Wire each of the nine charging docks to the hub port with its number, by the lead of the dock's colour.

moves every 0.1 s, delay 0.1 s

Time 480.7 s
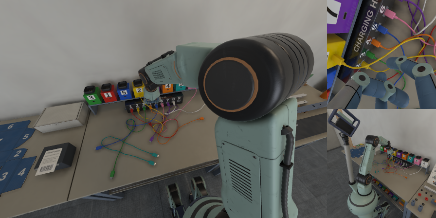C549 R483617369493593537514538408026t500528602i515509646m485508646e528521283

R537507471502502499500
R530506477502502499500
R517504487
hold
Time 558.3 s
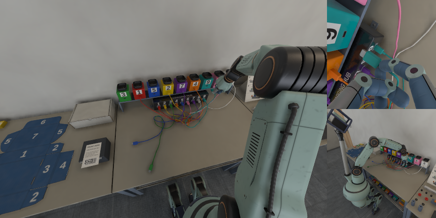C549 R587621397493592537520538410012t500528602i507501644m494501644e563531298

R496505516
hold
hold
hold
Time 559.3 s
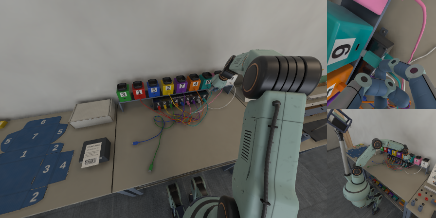C549 R585623405493592538520539410012t500528602i507501644m494501644e564536304

hold
hold
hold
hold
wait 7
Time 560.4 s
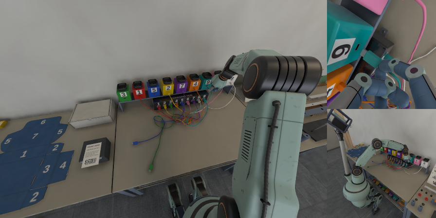C549 R585623405493592538520539410012t500528602i507501644m494501644e564536304

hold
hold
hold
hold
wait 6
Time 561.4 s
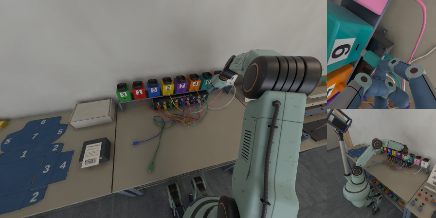C549 R585623405493592538520539410012t500528602i507501644m494501644e564536304

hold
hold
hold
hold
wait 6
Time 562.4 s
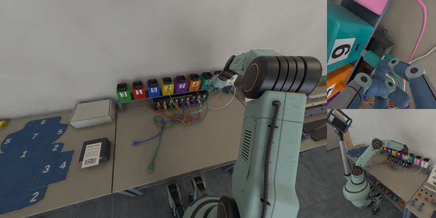C549 R585623405493592538520539410012t500528602i507501644m494501644e564536304

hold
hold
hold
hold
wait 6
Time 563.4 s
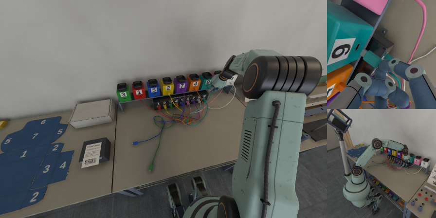C549 R585623405493592538520539410012t500528602i507501644m494501644e564536304

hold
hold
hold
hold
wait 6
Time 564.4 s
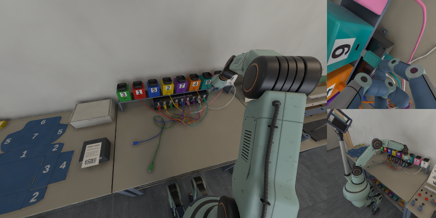C549 R585623405493592538520539410012t500528602i507501644m494501644e564536304

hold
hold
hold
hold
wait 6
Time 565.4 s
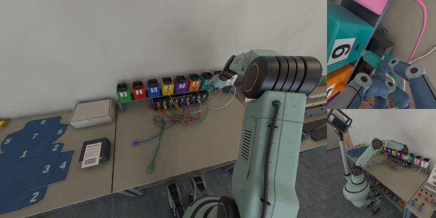C549 R585623405493592538520539410012t500528602i507501644m494501644e564536304

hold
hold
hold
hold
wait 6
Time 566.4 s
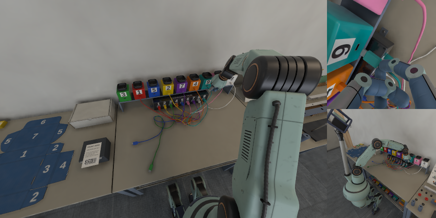C549 R585623405493592538520539410012t500528602i507501644m494501644e564536304

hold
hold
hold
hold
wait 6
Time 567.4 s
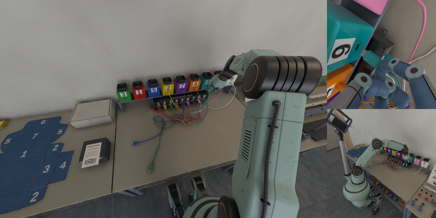C549 R585623405493592538520539410012t500528602i507501644m494501644e564536304

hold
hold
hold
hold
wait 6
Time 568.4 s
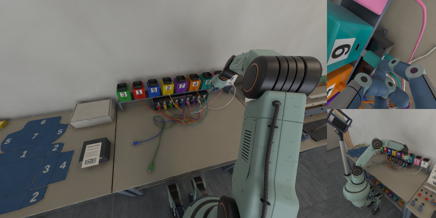C549 R585623405493592538520539410012t500528602i507501644m494501644e564536304

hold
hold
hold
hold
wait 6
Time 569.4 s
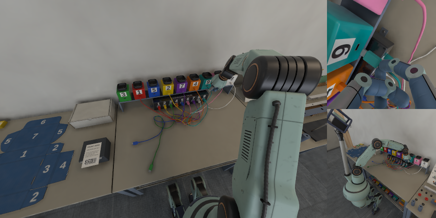C549 R585623405493592538520539410012t500528602i507501644m494501644e564536304

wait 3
R499500505496498497500
R498499509493497494500
R498500508495498495500
R499500505
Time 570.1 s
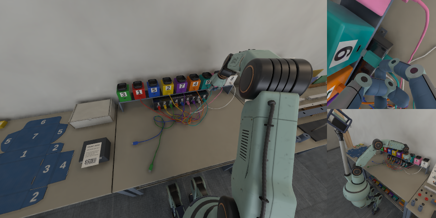C549 R585623407496594533524533409011t500528602i507501644m494501644e564539307

R499499504
R499499504
R499500505
R499500505
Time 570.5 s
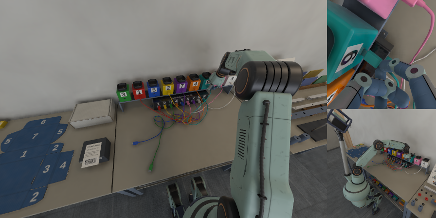C549 R584623409497595531525531408012t500528602i507502644m494502644e563541308

R498499506
R498499506
R498500507
R498500508
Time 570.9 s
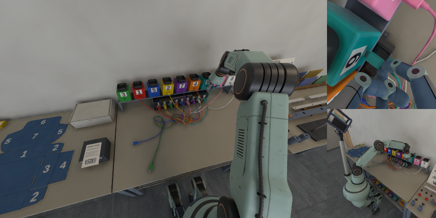C549 R584623410497595531525531408014t500528602i507505645m494505645e563543310

R498500508i490494494m511493492
R498499508i490492494m511491492
R498499509
R498500509
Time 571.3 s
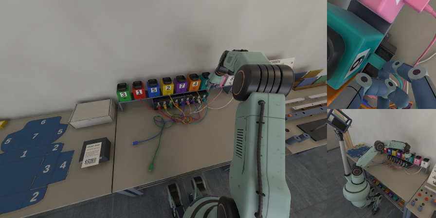C549 R584623412497595531525531408016t500528602i507508645m494507645e564544311

R497500509i491491494
R497501510
R497501509
hold
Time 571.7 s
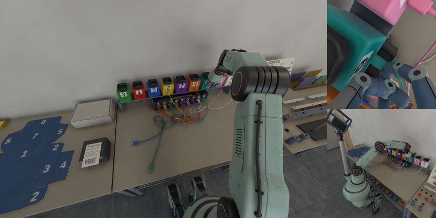C548 R583622414497595530525530408020t500528602i506511646m493511646e564546313

hold
R499503500
R501503493
R501503494
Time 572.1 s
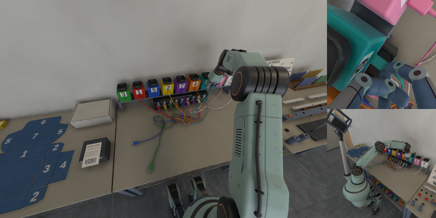C549 R584622413497595531525530408018t500528602i506510646m494509646e564545312

hold
hold
Rm511496493
Ri506504500m494504501
Ri511506499m488507500
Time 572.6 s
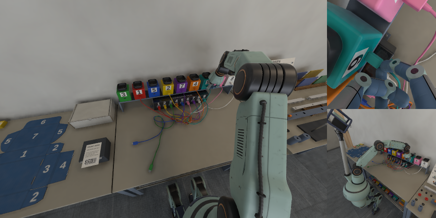C549 R584623411497595531525531408012t500528602i507503645m494503644e563543310

Ri511506499m489506499
Ri508505501m490506501
Ri502502502m498502502
Ri498500502m501500502
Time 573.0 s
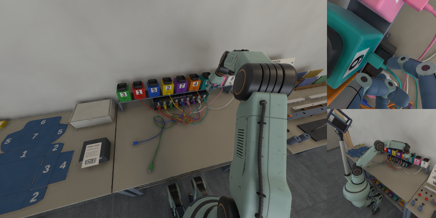C549 R584623411497595532525531408030t500528602i518510644m482510644e563543310

Ri497499502
Rm502499501
hold
hold
R492485491
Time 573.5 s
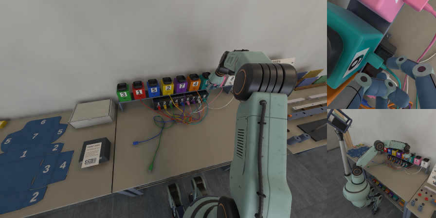C549 R584623411497595532525531408027t500528602i515509647m484509647e564543310

R482472481500499500500
R468475470500495500500
R458491464500491500500
R453501461500487501500
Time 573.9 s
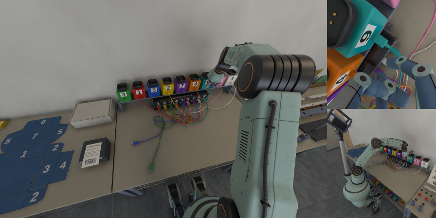C549 R576615404496595532528532409027t500528602i515509647m485509647e559533302

R452505461500484502500
R453506462500482502500
R453507462500480501500
R453507463500478501500
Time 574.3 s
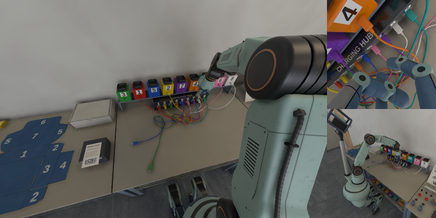C549 R555616387488594531547533418027t500528602i515509647m485509647e551522289

R453507464500477502500
R453507464500476503500
R453506465500476503500
R453506466499476502500
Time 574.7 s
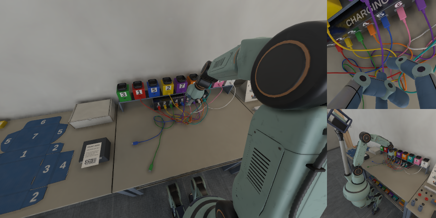C549 R534620371476594526571535439027t500528602i515509647m485509647e547517280

R453506467499476502500
R452506467499475502500
R452507466499476503500
R452508466499477503500
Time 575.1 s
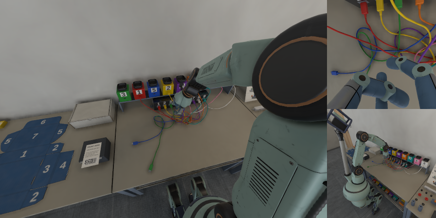C549 R513622356467593516587536468027t500528602i515509647m485509647e543515275

R451509466499477502500
R451512467499479502500
R452515468499481502500
R452520467498482502500
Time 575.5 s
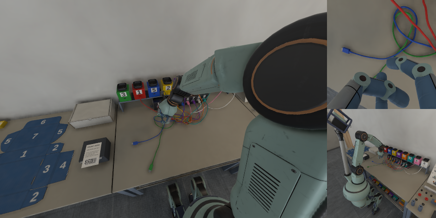C549 R492626341462592503592539497027t500528602i515509647m485509647e539515275

R452523468498484502500
R457527471499489501500
R463529475500493501500
R475530483
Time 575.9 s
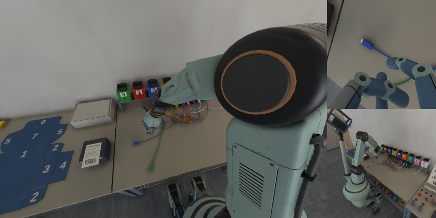C549 R472636327461592492590540518026t500528602i515509647m485509647e531518279

R486527491
R494517497
R498506499
hold
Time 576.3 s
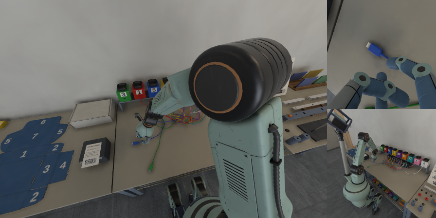C549 R465647322460591491589540520027t500528602i515509647m485509647e525523284

hold
R493509499500498500500
R486518498499497500500
R487519498
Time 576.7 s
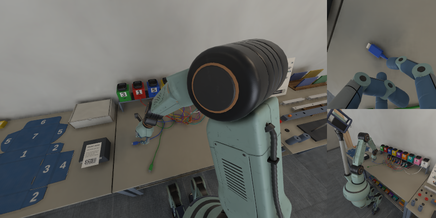C549 R463648322460591491589541521026t500528602i515509647m485509647e523524285

R493514499
R498510499
R499507500
R500504500
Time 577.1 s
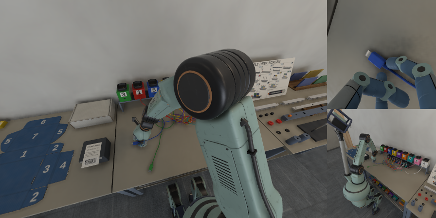C549 R460655321461591490589541522027t500528602i515509647m485509647e519528289

hold
Ri501502501m501502501
Ri502503502m501503501
Ri492497501m510497500
Ri481491491m520491490
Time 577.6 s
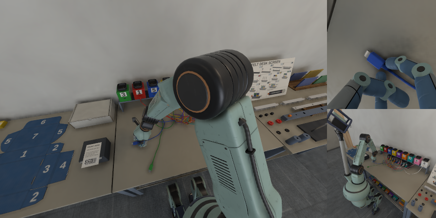C549 R460655321460591490589541522025t500528602i514508646m486507646e519529289

R499503499i483492492m517492491
Rm514494491
Ri490499496m511499495
Ri491501496
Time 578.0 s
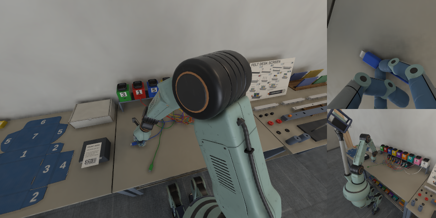C549 R459656321460591490589541522012t500528602i507501644m494501643e519529289

hold
Ri491501496m511499494
hold
hold
R506488503500494500500
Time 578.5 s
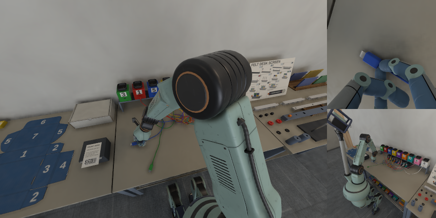C549 R459656321460591490589541522012t500528602i507501644m494502644e519529289

R512475505500487500500
R515471507501475500500
R515474508501464500500
R514478509500459500500
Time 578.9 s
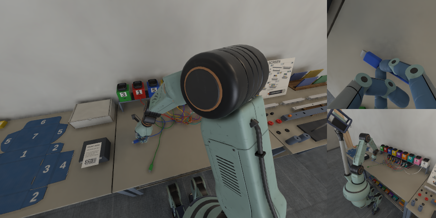C549 R464646323464591480579541546012t500528602i507501644m494502644e523526288

R513481508500458500500
R513483507501457500500
R512484507501458500500
R511485507500458500500
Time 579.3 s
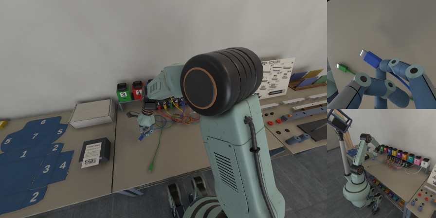C549 R470639325480592466542540581012t500528602i507501644m494502644e522528290

R510486508500457500500
R510487508500457500500
R510488508500458500500
R510488509500457501500
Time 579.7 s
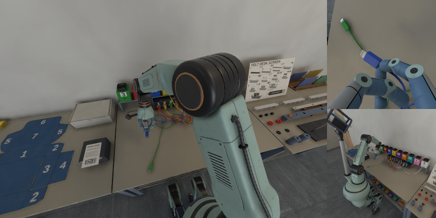C549 R476632328504592461485539591012t500528602i507501644m494502644e518531292

R509488510500456501500
R509489510500456501500
R508489511500457501500
R508490512500457500500
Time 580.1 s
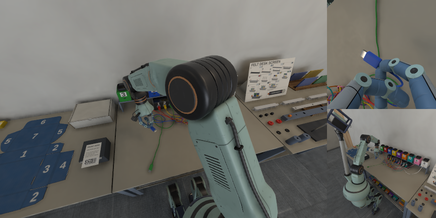C549 R481627333525592471432538563012t500528602i507501644m494502644e515532291

R508490512500457500500
R508491513499457500500
R508492514499457501500
R508493515499457501500
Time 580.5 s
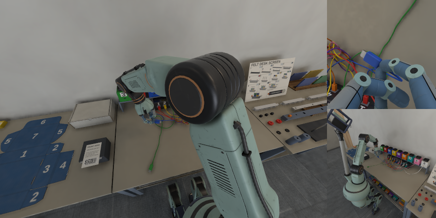C549 R485623339537593491408538510012t500528602i507501644m494502644e516528287

R507492516500457500500
R506493516500457500500
R506494517499457500500
R506494519499456500500
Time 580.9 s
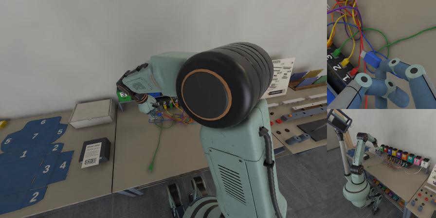C549 R488620346534593514420537452012t500528602i507501644m494502644e520523282

R505495521499457500500
R503497522499458500500
R502499525500458500500
R500501528500458500500
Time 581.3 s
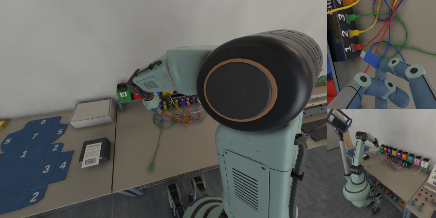C549 R490618356520593530465535413012t500528602i507501644m494502644e527519278

R497504531500461499500
R494507538500475499500
R492509543500489500500
R493510538
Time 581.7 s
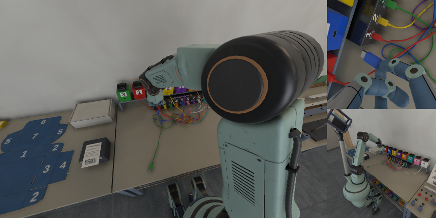C549 R488620370503593536514535407012t500528602i507501644m494502644e528521283

R494508529
R496504516
hold
R500500500
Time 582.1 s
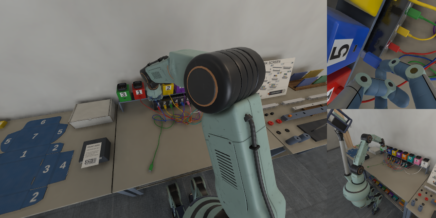C549 R486623382502594535516534408012t500528602i507501644m494502644e524529292

hold
hold
R500501504499500504500
R500501509498499507500
